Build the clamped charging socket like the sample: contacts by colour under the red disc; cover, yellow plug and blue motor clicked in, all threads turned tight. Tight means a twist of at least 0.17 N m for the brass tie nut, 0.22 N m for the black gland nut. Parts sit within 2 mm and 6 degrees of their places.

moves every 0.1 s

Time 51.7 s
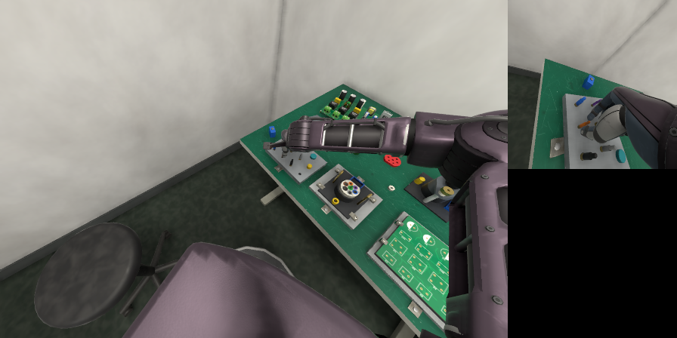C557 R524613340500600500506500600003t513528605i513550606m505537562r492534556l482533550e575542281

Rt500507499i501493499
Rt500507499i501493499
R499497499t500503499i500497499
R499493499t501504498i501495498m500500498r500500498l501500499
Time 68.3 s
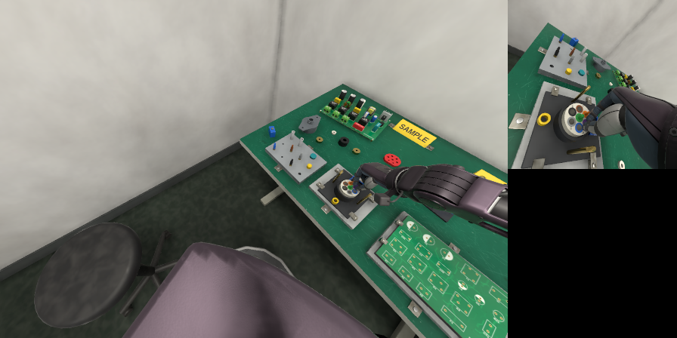C557 R574609305500600500488500599000t513533605i514549606m505537558r492534552l483533547e611542229

Rt500490500i499508500m500500501r500500501l500500501
Rt500492500i499505500m500500502r500500502
Rt500495500i499502500l500500501
Rt500499499m500500502l500500501
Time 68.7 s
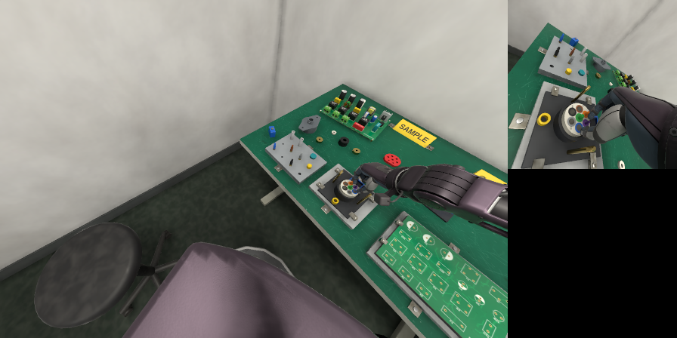C557 R574609305500600500488500599008t513525605i513554606m506537559r492534554l482533548e611542229

R498494500m500500502r499500502l500500501
R498485501l500500501e500489497
R493477506l500500501e498484503
R485472514m500500501e494481515
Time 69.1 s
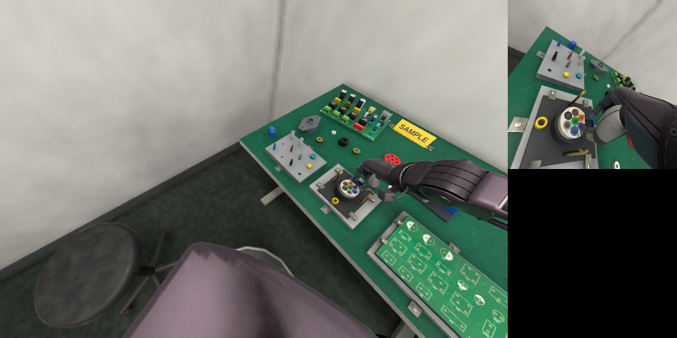C557 R573604306500600500488500599008t513525604i513554606m506537561r491534555l482533549e611538229

R476476524e490483529
R468486532l500499501e486489541
R462495537e481496550
R461499539e478497549
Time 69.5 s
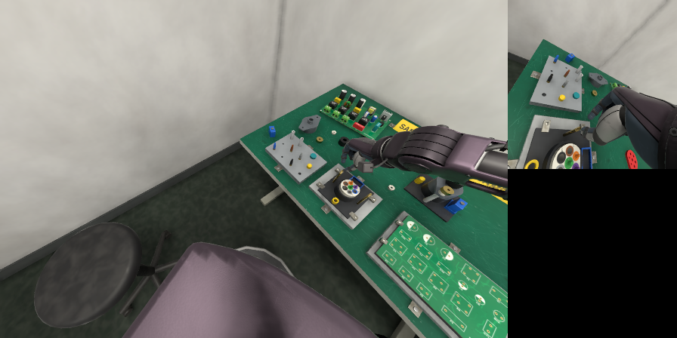C557 R561597317500600499488501599008t513525604i513554606m506537562r491534556l482533550e605533245

R462500539
R461500539
R460500538
R460500538
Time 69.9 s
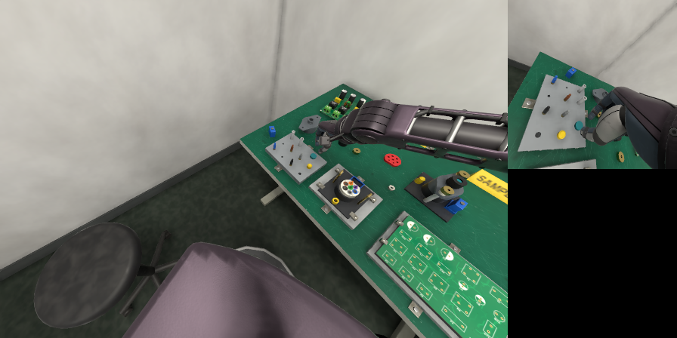C557 R546597333500600499488501599008t513525604i513554606m506537562r491534556l482533550e594533264

R464507535e466506536
R470519529
R479528520
R489531510
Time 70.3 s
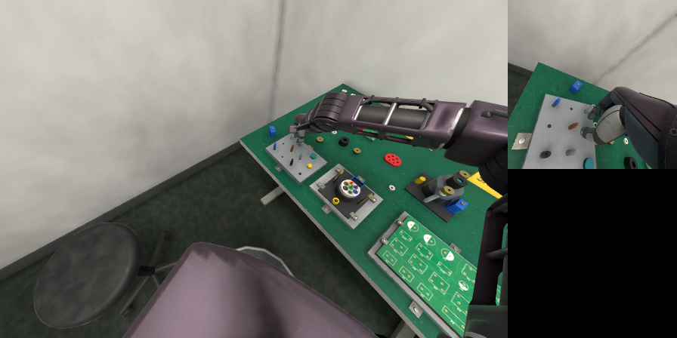C557 R533603345500600499488501599008t513525604i513554606m506537562r491534556l482533550e582539276

R498526503
R500520500
R500512499
hold
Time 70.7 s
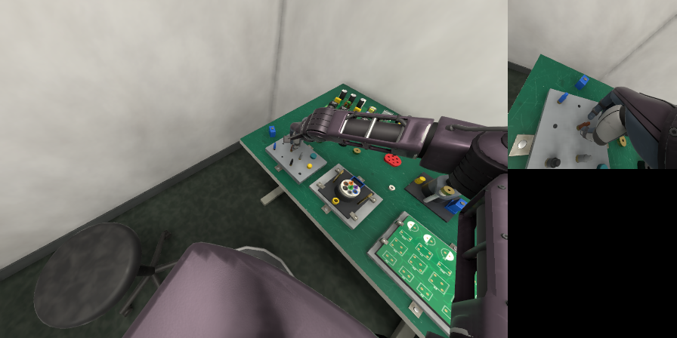C557 R533612346500600500488500599008t513525604i513554606m506537562r491534556l482533550e580545278

hold
hold
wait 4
R500499499
hold
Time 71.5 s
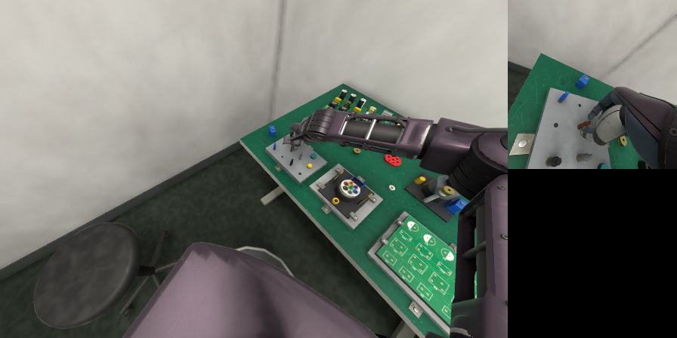C557 R533612346500600500488500599008t513525604i513554606m506537562r491534556l482533550e581545278

hold
R499500500
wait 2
Rt500504500i501494500
hold
Rt500504500i501493499
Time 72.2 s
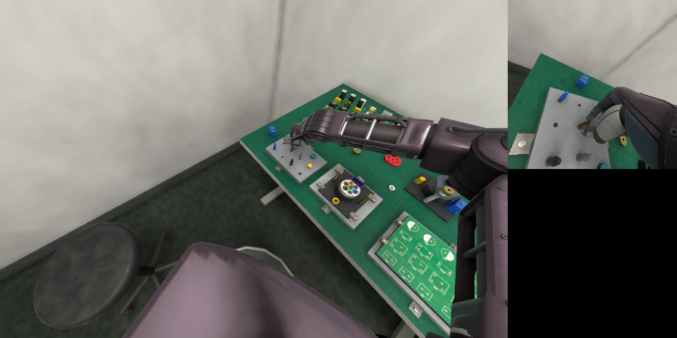C557 R533612346500600500488500599002t513528604i514549606m506537562r491534556l482533550e581545278

Rt500504500i501493499
hold
Rt499500500i500498500
Rt500504498i500497498m500500499r500500499l501500499
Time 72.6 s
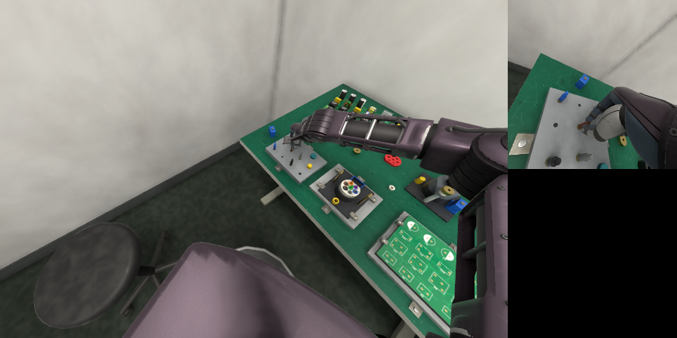C557 R533612346500600500488500599000t513529605i514546606m506537562r491534556l482533550e581545278

Rm500500498r500500497l501500498
R500499499t501506499i501495499m500500497
R500495499l500500498
R499492499m500500498r500501498
